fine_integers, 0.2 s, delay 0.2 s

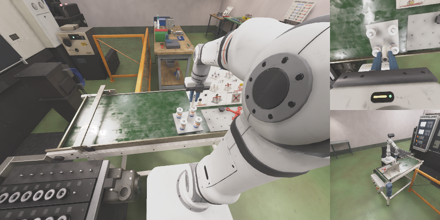R 412 -48 206, -1 -1 -100, -1 -100 1, 17. Base. Head -6 48. Camera 1 143 597, 67 -7 -74, -10 -100 0
41208,-4821,20564,31360,-140,-110,1727,0,0,0,-993,8389

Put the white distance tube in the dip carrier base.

41143,-4408,19705,31397,-133,-122,37,-7,0,-1,-990,8389
